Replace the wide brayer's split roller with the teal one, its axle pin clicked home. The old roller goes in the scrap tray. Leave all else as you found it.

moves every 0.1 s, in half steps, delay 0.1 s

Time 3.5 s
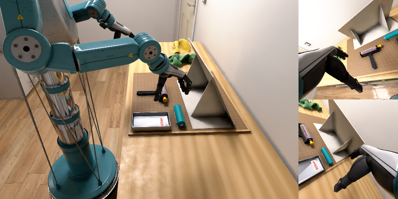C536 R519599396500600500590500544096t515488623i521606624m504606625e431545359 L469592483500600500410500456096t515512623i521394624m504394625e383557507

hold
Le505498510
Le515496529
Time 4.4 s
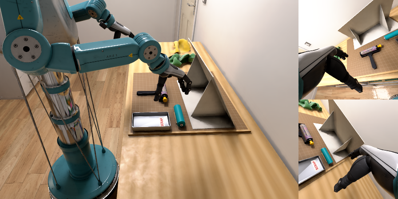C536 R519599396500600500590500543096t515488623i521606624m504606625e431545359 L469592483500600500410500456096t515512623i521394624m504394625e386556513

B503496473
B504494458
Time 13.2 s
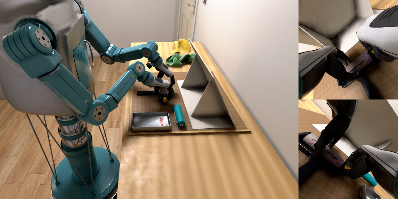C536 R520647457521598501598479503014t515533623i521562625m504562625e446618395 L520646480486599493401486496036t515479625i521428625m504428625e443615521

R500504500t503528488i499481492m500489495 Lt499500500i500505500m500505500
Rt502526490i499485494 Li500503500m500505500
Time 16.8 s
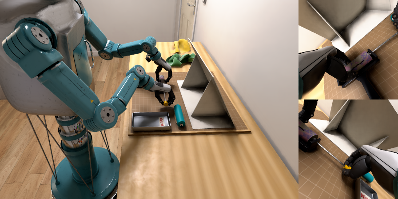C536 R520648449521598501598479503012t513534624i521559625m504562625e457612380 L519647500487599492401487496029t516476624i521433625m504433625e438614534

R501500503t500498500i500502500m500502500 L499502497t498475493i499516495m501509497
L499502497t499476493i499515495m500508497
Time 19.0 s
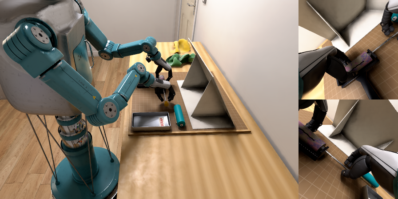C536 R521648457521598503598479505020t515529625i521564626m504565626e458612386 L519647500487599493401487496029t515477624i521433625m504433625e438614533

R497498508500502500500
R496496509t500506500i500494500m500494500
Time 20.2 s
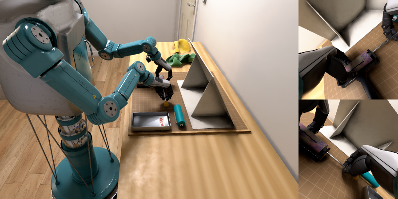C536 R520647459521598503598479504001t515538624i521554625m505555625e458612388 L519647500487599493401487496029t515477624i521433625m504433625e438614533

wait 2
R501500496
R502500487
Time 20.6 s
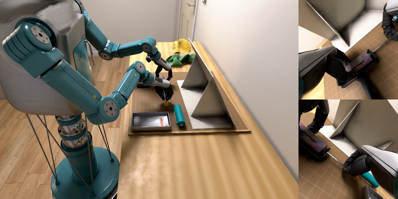C536 R520647459521598503598479504001t515538624i521554625m504555625e458612388 L519647500487599493401487496029t515477624i521433625m504433625e438614533

R503500473
R502500463498500499500
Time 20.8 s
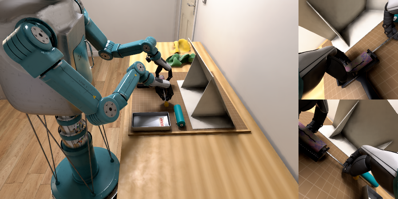C536 R520647458521598503598479504001t515538624i521554625m504555625e458612387 L519647500487599493401487496029t515477624i521433625m504433625e438614533

R503500459
R503500459497500501500e502496463
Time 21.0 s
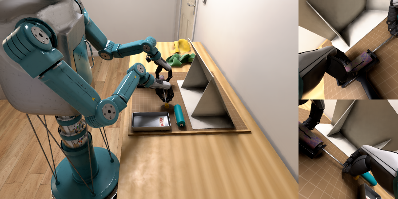C536 R521647453521598502598479504001t515538624i521554625m504555625e457612384 L519647499487599493401487496029t515477624i521433625m504433625e438614533

R502496471 L500498500
R502490482 L500494500
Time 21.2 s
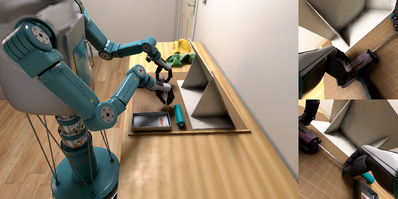C536 R521647449521598501598479504001t515538624i521554625m504555625e457612379 L519647499487599493401487496029t515477624i521433625m504433625e438614533

R501480491 L500480500
R499468497 L500466500
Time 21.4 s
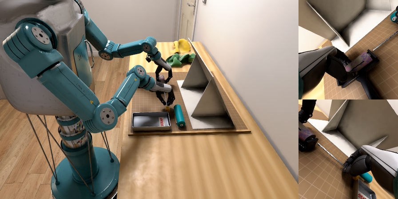C536 R521647447521598501598479504001t515538624i521554625m504555625e458612378 L519647499487599493401486496029t515477624i521433625m504433625e438614533

R498458492 L500458493500504500500
R496454476500502500500 L498456482500510500500
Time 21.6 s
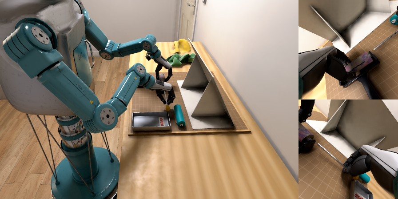C536 R521643446521598501598479504001t515538624i521554625m504555625e458611377 L519643499487599493401487496029t514477624i521433625m504432625e439614534

R491462449500504500500 L493464455500522500500
R486472422500504500500e487490432 L487476427500534500500t503478494
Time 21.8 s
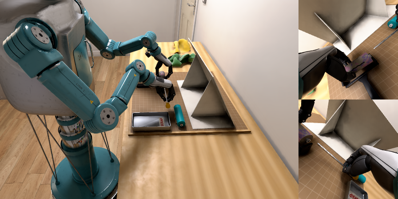C536 R521638444521598501598479504001t515538624i521554625m504555625e459610375 L519638498487599493401487499029t514477624i521433625m504432625e441613533

R480484394499506502500e475486407 L483492401500546500500
R478492376499506502500e460482393 L479502382500554500500
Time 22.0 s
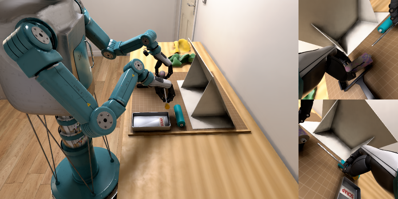C536 R519635436521598501598479502001t515538624i521554625m504555625e457609368 L517636490486599495402487511029t514477624i521433625m504432625e443612531

R477496370500506500500e448472385 L479506372500560500500
R475496369500506500500e443458386 L478506369500562500500e540484457
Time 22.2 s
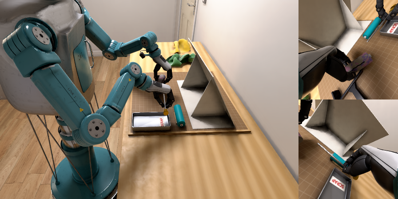C536 R517634426521598500598479500001t515538624i521554625m504555625e453607357 L516636481485599497404487526029t515477624i521433625m504433625e446612527

R475496369500508500500e439444389 L477506370500560500500e546476458
R476498368500508500500 L476508372499560502500e543478445
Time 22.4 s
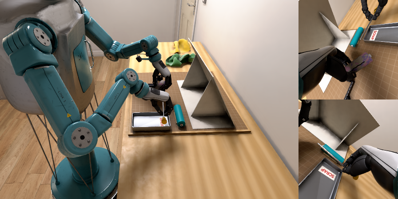C536 R514633409521598500598479498001t515538624i520554625m504555625e447603344 L513637464485599502415486552029t515477624i521433625m504433625e450611522

R478496369499506502500 L477506370497562501500e539478430
R477496370499506502500 L477506370497560501500
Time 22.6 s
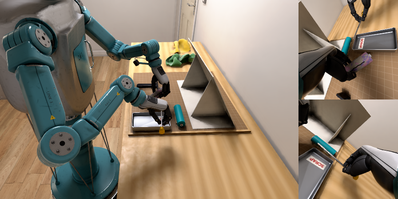C536 R511633394521598500598479495001t515538624i520554625m504555625e439596332 L510638450486599506429486569029t515477624i521433625m504433625e455608516

R478496383500506500500 L478506383498554499500e535466427
R482496403498506499500 L481504401498546499500e539454444
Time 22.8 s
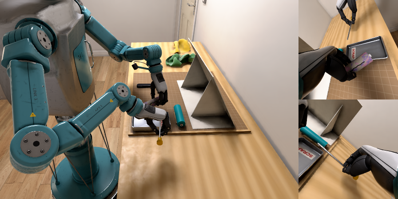C536 R509633380520598499598480493001t515538624i520554625m504555625e432585322 L508638436487599508447486584029t515477624i521433625m504433625e459605507

R487496432 L487502432498532499500e535456465
R494498458 L493502460497520501500e525468480
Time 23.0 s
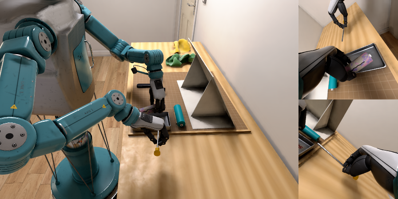C536 R507632372521598499597479491001t515538624i520554625m504555625e428574316 L506639428489599510459486590029t515477624i521433625m504433625e463600501

R496500481500502500500 L498502482e513484492
R499500494
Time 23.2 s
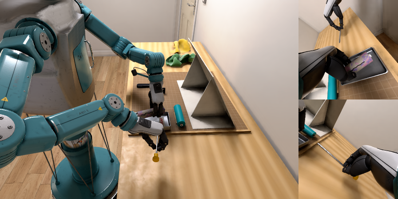C536 R506632364521598498597479491001t515538624i520554625m504555625e426568314 L504639420490599511471486595029t515477624i521433625m504433625e466597498

L500500500500500500500
hold
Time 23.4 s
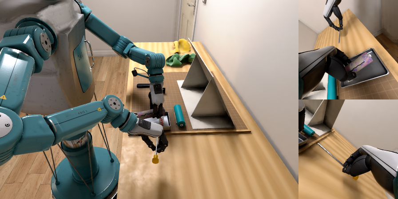C536 R506632364521598498597479490001t515538624i520554625m504555625e426567314 L505639420490599511471487595029t515477624i521433625m504433625e467596498

hold
L500506500
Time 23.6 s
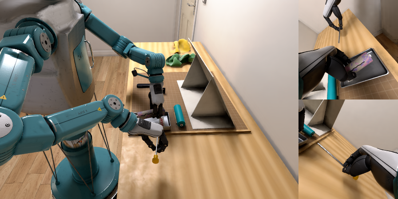C536 R506632364521598498597479490001t515538624i520554625m504555625e426567314 L505640420490599511472487595029t515477624i521433625m504433625e467596498

L499514502499498502500e502498504
L497526501499496504500e505496508
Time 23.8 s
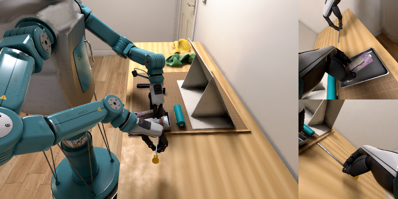C536 R506632364521598498597479490001t515538624i520554625m504555625e426567314 L504641420490599511471487595029t515477624i521433625m504433625e466596498

L497532501499496504500e505496508
L497528501e503496507
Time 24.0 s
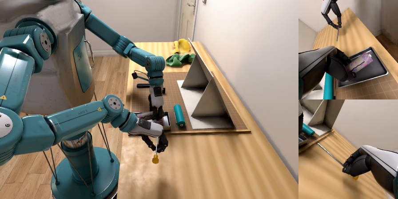C536 R506632364521598498597479490001t515538624i520554625m504555625e426567314 L504644420488599510470486594029t515477624i521433625m504433625e467595499

L500518500499498502500e504496505
L500510500e501498503
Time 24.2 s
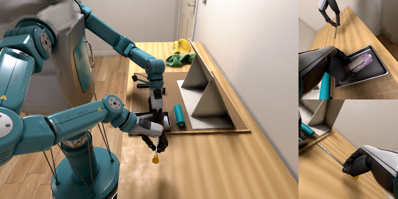C536 R506632364521598498597479490001t515538624i520554625m504555625e426567314 L504646420487599510470486594029t515477624i521433625m504433625e467595499

hold
hold
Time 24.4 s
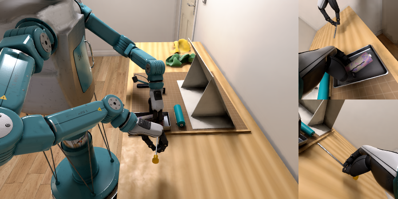C536 R506632364521598498597479490001t515538624i520554625m504555625e426567314 L504647420487599510469486594029t515477624i521433625m504433625e468595499

hold
Lt501488498i500507498m500504499
L500498500t499500500i500501500m500501500e507492504
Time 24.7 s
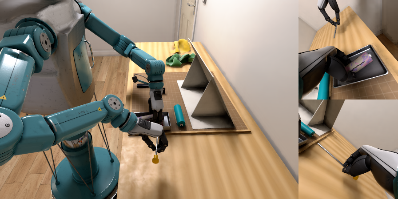C536 R506632364521598498597479490001t515538624i520554625m504555625e426567314 L504647420487599510469486594029t515477625i521433625m504433625e468595499

Lt500501500i500499500m500499500e510488507
Lt500501500i500498500m500498500
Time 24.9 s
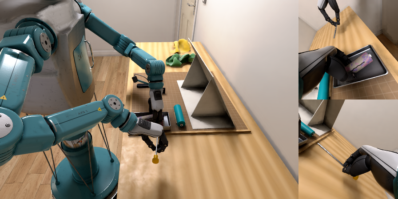C536 R506632364521598498597479490001t515538624i520554625m504555625e426567314 L504647420487599510469486594032t515479625i521433625m504432625e468594500

L500498500t500501500i500498500m500497500e507490504
Ri500492497m500497499 Lt500502500i500497500m500497500e508486505
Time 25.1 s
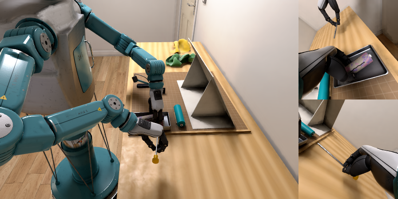C536 R506632364521598498597479490001t515538624i520554625m504555625e426567314 L504647420487599510469486594034t515480625i521431625m504431625e469593500

L500492500t500507500i500491500m500492500
L501484503i500491500m500492500e510486507
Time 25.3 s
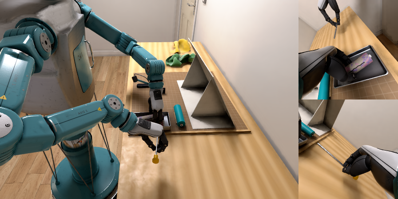C536 R506632364521598498597479490001t515538624i521554625m504555625e426567314 L504647420487599510469487594036t514480625i521430625m504429625e470592501

L503472502500496500500t501504500i500493500e512482510
L508464503500492500500m500497500
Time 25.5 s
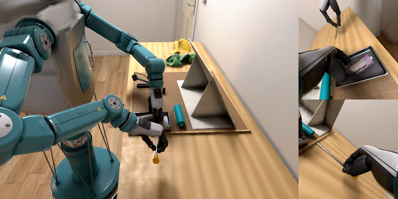C536 R506632364521598498597479490002t515538624i521554626m504556626e426567314 L504645420487599510469486594048t514486625i521423626m504423626e471591501

L514464504500482500500
L528470509500468500500
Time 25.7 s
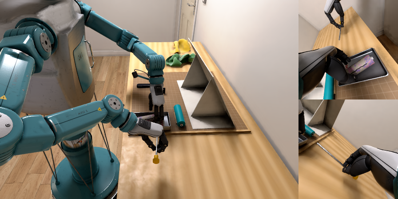C536 R506632364521598498597479490002t515538624i521554626m504556626e426567314 L505641420486599509465486593050t515486625i521421625m504421626e472589502

L539486513500456500500
L547498516501446498500
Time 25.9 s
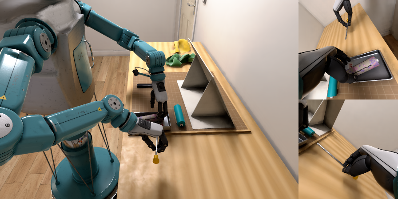C536 R506632364521598498597479490002t515538624i521554626m504556626e426567314 L508638421485599507452487587050t515486625i521421625m504421626e473588503

L551504517501440498500
L551504517501440498500
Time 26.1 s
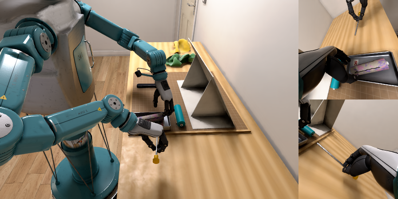C536 R506632364521598498597479490002t515538624i521554626m504556626e426567314 L514638423485599505435486575050t515486625i521421625m504421626e473588504

L551506517501440498500e505488489
L551506517501440498500e515470488
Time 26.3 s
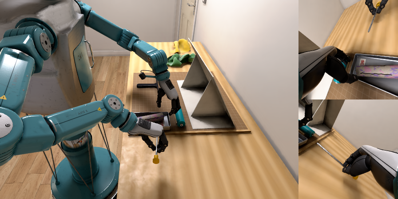C536 R506632364521598498597479490002t515538624i521554626m504556626e426567314 L518638424484599502423486563050t515486625i521421625m504421626e472588503

L551504517501438498500e519458481
L550504518501440498500e515464474
